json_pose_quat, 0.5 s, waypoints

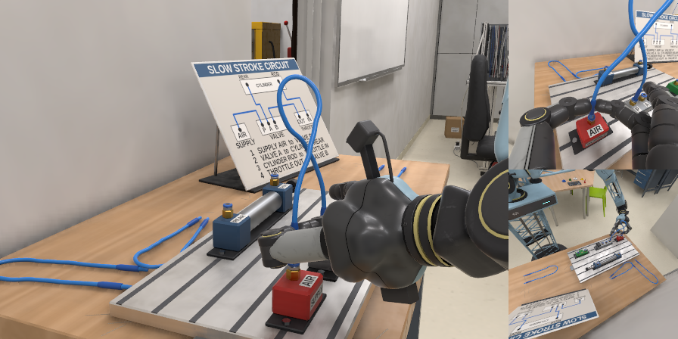R 638 531 109, 68 -66 -31, -69 -72 2, 3, tips 0 -15 157, 30 94 176, 0 11 161, -30 98 175. Base. Camera 604 1073 319, 13 -96 -24, -99 -14 0
{"arm": {"position": [0.638, 0.531, 0.109], "rotation": [0.228, 0.754, -0.295, 0.541], "gripper": 0.003, "thumb": [0.000, -0.015, 0.157], "index": [0.030, 0.094, 0.176], "middle": [0.000, 0.011, 0.161], "ring": [-0.030, 0.098, 0.175]}, "base": [0.000, 0.000, 0.000]}

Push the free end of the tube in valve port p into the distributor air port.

{"arm": {"position": [0.638, 0.530, 0.099], "rotation": [0.228, 0.755, -0.294, 0.540], "gripper": 0.000, "thumb": [0.000, -0.003, 0.151], "middle": [0.000, -0.010, 0.147], "ring": [-0.030, 0.095, 0.176]}}
